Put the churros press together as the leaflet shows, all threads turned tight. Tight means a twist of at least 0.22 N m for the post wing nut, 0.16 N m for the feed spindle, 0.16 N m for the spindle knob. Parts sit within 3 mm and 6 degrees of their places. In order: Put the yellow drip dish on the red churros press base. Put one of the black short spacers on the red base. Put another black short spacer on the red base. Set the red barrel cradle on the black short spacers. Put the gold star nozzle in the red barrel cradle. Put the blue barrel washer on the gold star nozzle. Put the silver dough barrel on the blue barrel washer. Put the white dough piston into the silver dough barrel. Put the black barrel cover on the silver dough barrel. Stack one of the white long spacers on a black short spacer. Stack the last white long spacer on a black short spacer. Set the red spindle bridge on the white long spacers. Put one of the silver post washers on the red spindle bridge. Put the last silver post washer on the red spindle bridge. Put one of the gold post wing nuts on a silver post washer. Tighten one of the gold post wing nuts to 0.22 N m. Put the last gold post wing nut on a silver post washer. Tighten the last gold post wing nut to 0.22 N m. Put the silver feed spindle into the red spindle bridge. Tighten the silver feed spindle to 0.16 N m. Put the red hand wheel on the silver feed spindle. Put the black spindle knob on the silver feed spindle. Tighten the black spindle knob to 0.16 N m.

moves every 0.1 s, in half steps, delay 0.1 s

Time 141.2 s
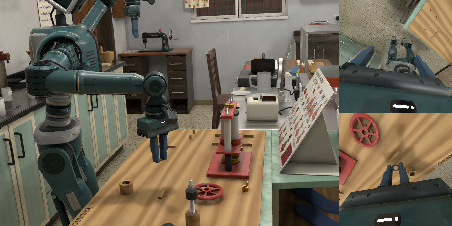C516 R491607525500600499422500437018e418547525 L461541706500600501513501401110e423499769

R582444543501528498500
R579444544500528500500
R579444544500528500500e580468527
R580444542500528500500e581460534
R578442541498526499500e579464540
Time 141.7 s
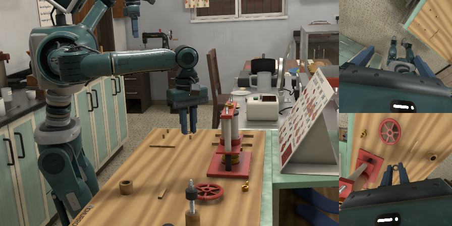C516 R513592538500600500408500460018e440539532 L461541706500600501513501401110e423499769

R578444541499526497500
R579446544501528498500
R578450541500530500500
R571462538498528499500
R549492527499524497500
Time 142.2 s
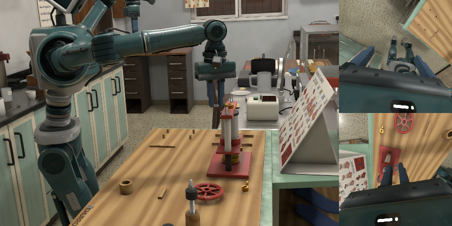C516 R534577550500600500401500486018e461531548 L461541706500600501513501401110e423499769

R523520512499518497500
R506522501
R503508499500502500500
hold
R499500502
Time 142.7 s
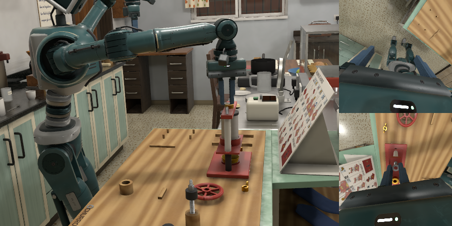C516 R539579552501600500400501497018e464532550 L461541706500600501513501401110e423499769

hold
hold
hold
hold
R501508498
R499516497
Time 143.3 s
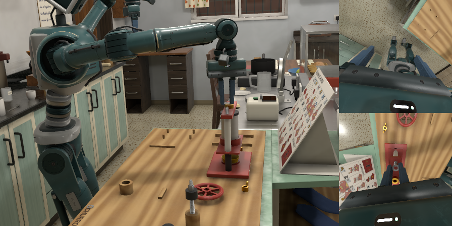C516 R539580553501600500400501497018e464533550 L461541706500600501513501401110e423499769

R499518497
R500514500
R500508500
hold
R500500500
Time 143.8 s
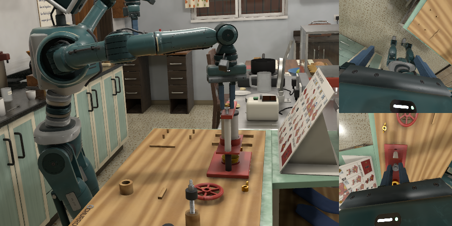C516 R539583552501600500400501497018e463534549 L461541706500600501513501401110e423499769

R500500500502500501500
hold
hold
R500506500
R500512500
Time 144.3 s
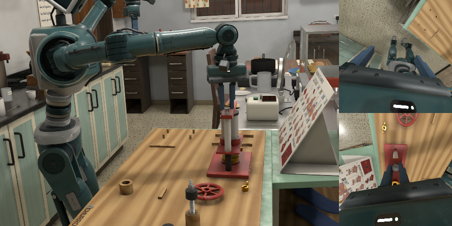C516 R539584552500600500400500497018e464534550 L461541706500600501513501401110e423499769

R500516500
R500516500
R500510500
hold
hold
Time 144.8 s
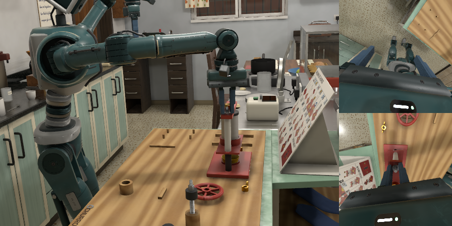C516 R539587552500600500400500497018e464535549 L461541706500600501513501401110e423499769

R500500500500500500517
hold
hold
hold
hold
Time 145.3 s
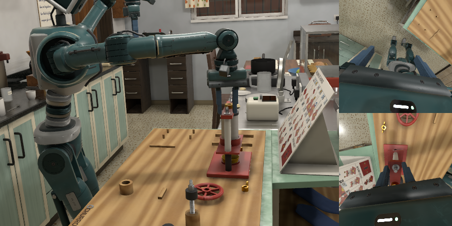C516 R539587552500600500400500497035e464535549 L461541706500600501513501401110e423499769

hold
R500476500
R498452499500500500506
R485444495500494500500
R468454488500488500500
R443486477500484500500
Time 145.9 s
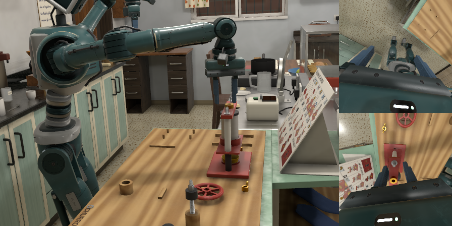C516 R535576551500600500400500493041e461532547 L461541706500600501513501401110e423499769

R419520470500484500500e424510435
R410532466500484500500
R409534468500484500500
R410534466501484503500
R410534466501484503500
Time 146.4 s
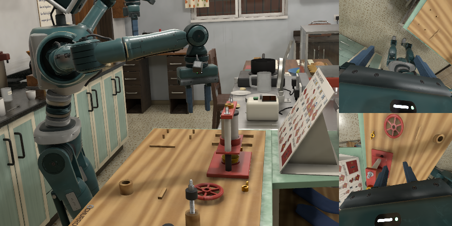C516 R512583542501600500403501477041e438538531 L461541706500600501513501401110e423499769

R410534466500484500500
R408534465500484500500
R410532466501484503500
R410532466501484503500
R411534469500484500500
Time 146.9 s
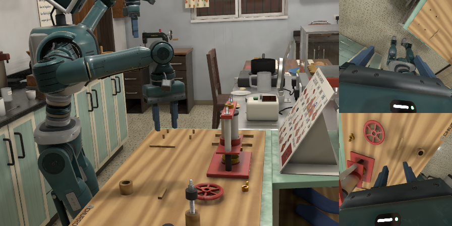C516 R488593532501600500407501462041e413549524 L461541706500600501513501401110e423499769

R412534467500484500500e412544505
R412532467499484502500
R412534467501484503500
R408534465501484503500e413532523
R410532466500484500500e417530529
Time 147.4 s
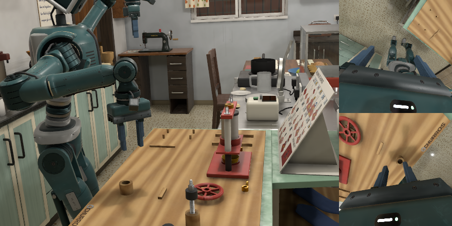C516 R466601523500600500413500450041e394557526 L461541706500600501513501401110e423499769

R412534467500484500500e420522532
R412540467500484500500e425514535
R421552471499482502500e436516535
R432566476499482502500e446512533
R451580482500482500500e465510524
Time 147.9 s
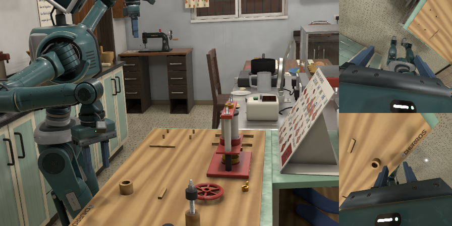C516 R441615513500600500424500435041e370564536 L461541706500600501513501401110e423499769

R468584488500482500500e481504513
R485572493500486500500e496490500
R495552498500492500500e502486495
R498526499e504492495
R500508500
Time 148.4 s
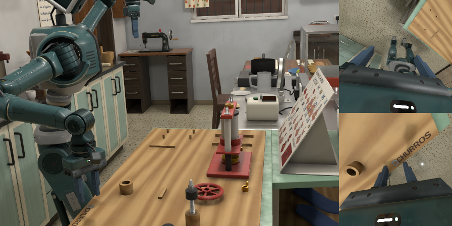C516 R437632511500600500431500428041e367563537 L461541706500600501513501401110e423499769

hold
hold
hold
R502516501
R503532499498498499500
R503532499e508490493
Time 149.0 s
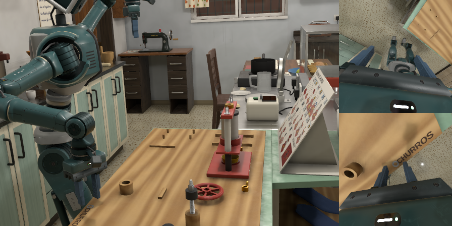C516 R437634512500600500431500428041e368563537 L461541706500600501513501401110e423499769

R502522501e509484491
R499512502
hold
R498504499
R498504499500500500469
hold
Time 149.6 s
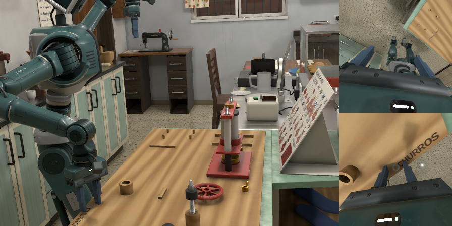C516 R438638511501600500432500427040e369561536 L461541706500600501513501401110e423499769

hold
hold
hold
hold
hold
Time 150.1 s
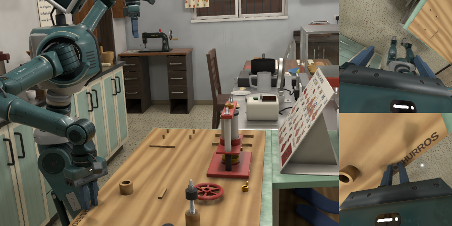C516 R437638511501600500432500427018e369561536 L461541706500600501513501401110e423499769

hold
R500480500
R503454503500502500500
R520438513500506500500e501492498
R539436526502510501500
R562446539502510501500
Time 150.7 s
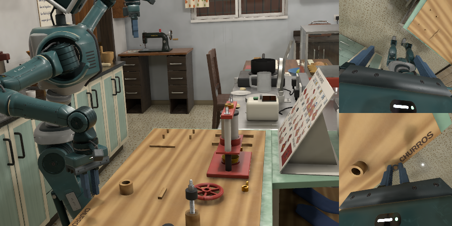C516 R441626514501600500429501430018e370559535 L461541706500600501513501401110e423499769

R575458547499508502500e552496471
R581462549500510500500
R580460551500510500500
R580462551500510500500
R580462551500510500500e579488476
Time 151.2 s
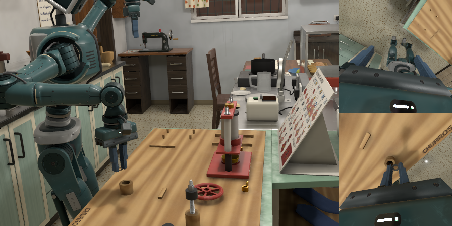C516 R462615528500600499423500437018e387555527 L461541706500600501513501401110e423499769

R580462551501510498500e581490481
R578462550501510498500
R580462551500510500500
R582462552500510500500
R580462551501510498500
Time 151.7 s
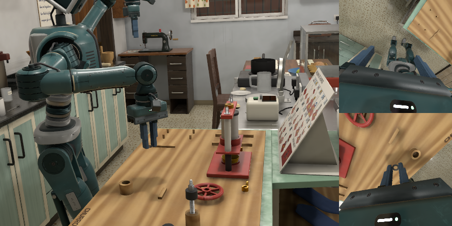C516 R484604543500600499417500445018e411549524 L461541706500600501513501401110e423499769

R580462551501508498500
R580462551500508500500
R580462551500510500500
R580462551501510498500e588466528
R580462551501510498500e581460534
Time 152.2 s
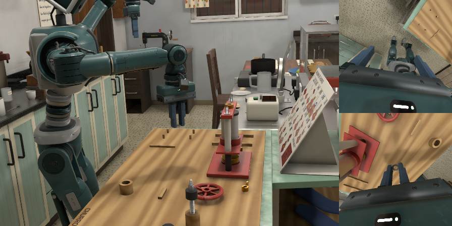C516 R505594557500600500412500452018e436541530 L461541706500600501512501401110e423499769

R580462551501510498500e582464541
R580460551498510499500
R580462551498510499500
R580462551501510498500
R580462551501510498500
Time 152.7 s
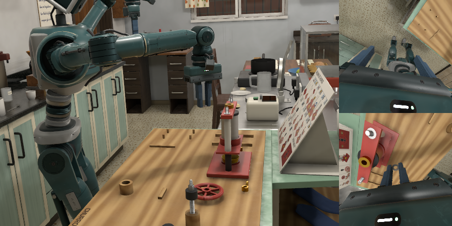C516 R527583572500600500408500461018e457532544 L461541706500600501513501401110e423499769

R578464550500510500500
R580466551498510499500
R575474547499510497500
R552500532499508497500
R525524513499506497500
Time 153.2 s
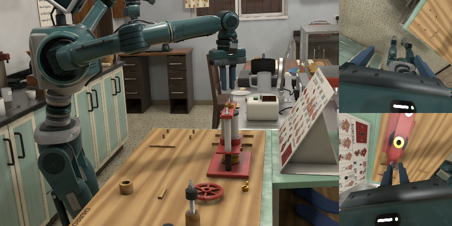C516 R546576585500600499405500470018e474529565 L461541706500600501513501401110e423499769

R508524501
R503508499
R500502500
hold
hold
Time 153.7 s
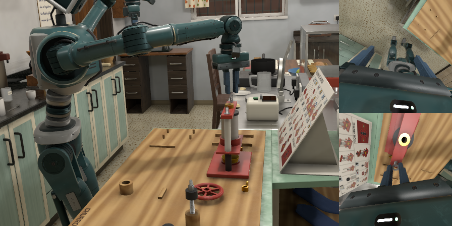C516 R547579586501600499404501471018e474531566 L461541706500600501513501401110e423499769

hold
R500510500501500503500
R499518502
R499518502
R498514499
R498508499
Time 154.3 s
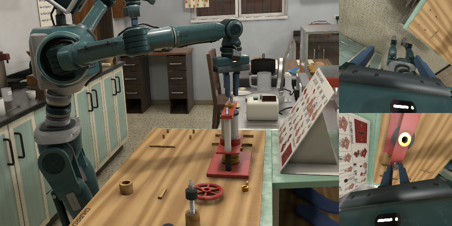C516 R547583586500600500404500471018e475532565 L461541706500600501513501401110e423499769

R500504500
hold
hold
R500506500
R500512500
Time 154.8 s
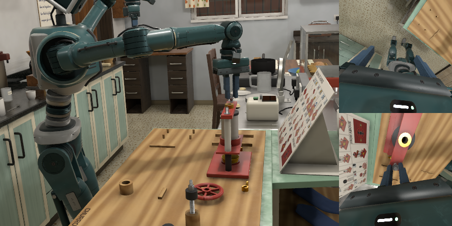C516 R547584586500600500404500471018e475533565 L461541706500600501513501401110e423499769

R500514500
R500514500
hold
hold
hold
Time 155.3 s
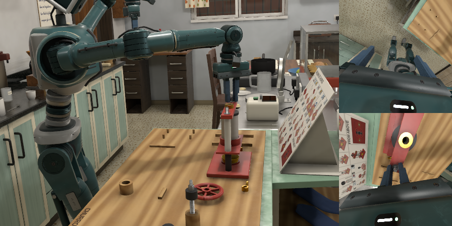C516 R547587586500600500404500471018e475534565 L461541706500600501513501401110e423499769

R500500500502500501517
hold
R500500500500500500500
hold
hold
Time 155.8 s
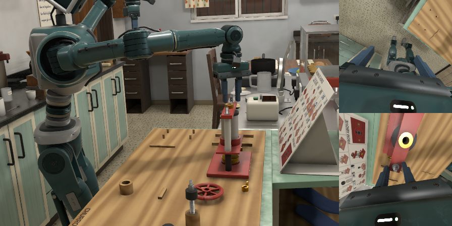C516 R547587586500600500404500471035e475534565 L461541706500600501513501401110e423499769

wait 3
R500484500
R500468500
R500456500
R500456500e500472511
R499460502e500478509
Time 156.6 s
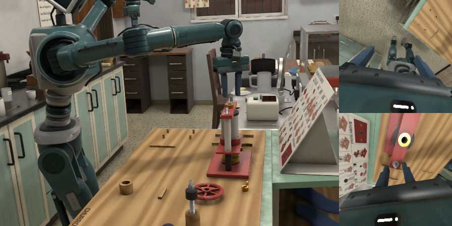C516 R547581586500600500404500471035e474532566 L461541706500600501513501401110e423499769

R499470502502500501500e501486507
R500486500
hold
hold
B500499501
B498495510
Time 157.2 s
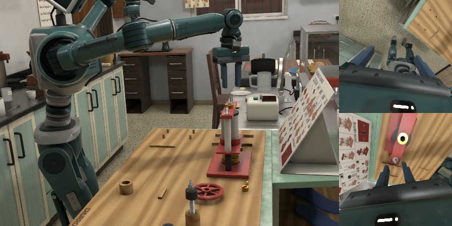C516 R547574586499600501404500471035e475528567 L461541706500600501513501401110e423499769

B495487526
B492479542
B491474552
B490472556
B491473552
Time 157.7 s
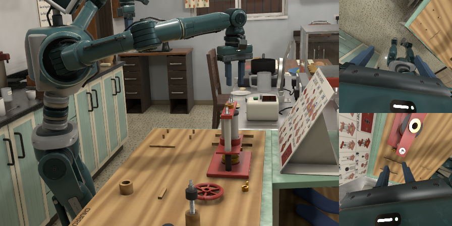C516 R553574598499600501409500458035e485528570 L452541705500600501526501403110e403499762

B493479540
B496488523
hold
hold
hold
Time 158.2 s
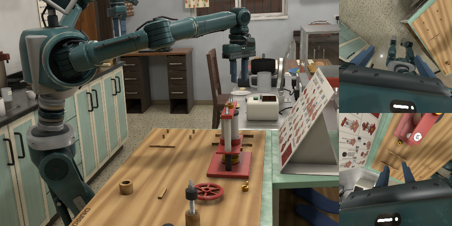C516 R556574607499600501414500449035e491528572 L445541703500600501536501407110e394499756

hold
hold
hold
hold
R499522497496508498528
